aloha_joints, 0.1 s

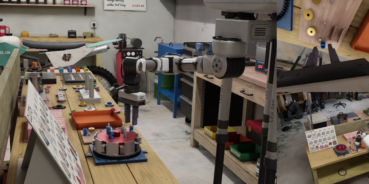R joints 88 82 -88 129 85 -97 -158, 584 -148 59, 0 0 -100, 32 -95 0, 30. Torso joints 673. Base. Camera 1221 1221 511, -43 -88 -22, -90 43 2
[1.529, 1.427, -1.535, 2.249, 1.480, -1.689, -2.755, 0.27, 0.673, 0.000, 0.000, 0.000]

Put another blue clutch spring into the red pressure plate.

[1.535, 1.414, -1.558, 2.248, 1.457, -1.678, -2.760, 0.27, 0.673, 0.000, 0.000, 0.000]
